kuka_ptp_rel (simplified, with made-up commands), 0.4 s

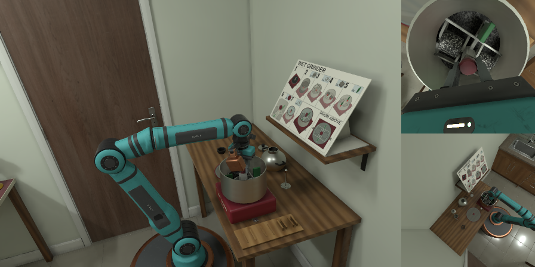R joints -18 -27 119 0 87 133, 368 99 208, 0 0 -100, 91 -42 0, 37. Camera 385 -924 926, -16 88 -45, 99 12 -12

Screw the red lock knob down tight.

PTP_REL {A1 0.01, A2 -0.01, A3 0.01, A4 0.01, A5 -0.04, A6 0.32}
GRIP(49.9)
